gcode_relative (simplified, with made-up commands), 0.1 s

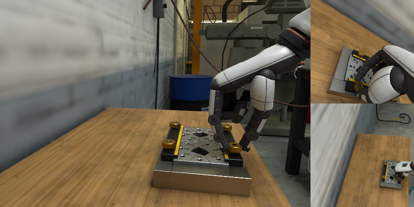R 438 151 75, 3 -1 -100, 96 -27 3, 3, tips 10 49 177, 34 84 178, 10 63 98, -14 59 89, -30 58 80. Base. Camera 520 618 243, 16 -97 -20, -99 -16 1

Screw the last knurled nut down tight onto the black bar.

G91 G1 X0.0 Y0.0 Z0.0 A0.0 B0.0 C0.0 S0.0
M100 (thumb) 1.7 0.1 -0.7
M100 (index) -1.5 0.4 -0.2
